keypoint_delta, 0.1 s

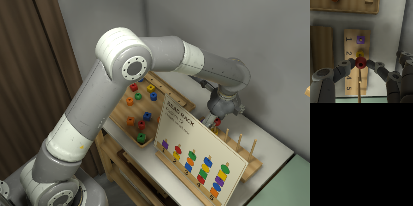R 184 982 729, -5 99 14, 76 -5 65, 25, tips 0 -26 175, 30 95 176, 0 22 177, -30 96 176. Base. Camera 1116, -4 77 64, 100 5 0

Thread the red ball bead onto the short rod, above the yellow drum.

R499505501511500511488501492t500508498i500500500m500487495r500500500 B500500500
